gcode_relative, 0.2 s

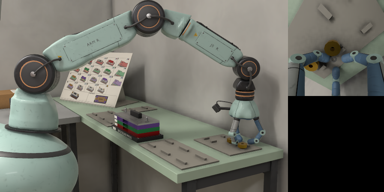R 409 -470 5, 0 1 -100, 98 -17 0, 28, tips 0 -23 133, 19 11 132, -19 11 132. Base. Camera -693 -953 374, 76 62 -17, 63 -78 -2

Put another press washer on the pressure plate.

G91 G1 X0.2 Y0.6 Z-3.1 A0.0 B0.0 C0.0 S28.4
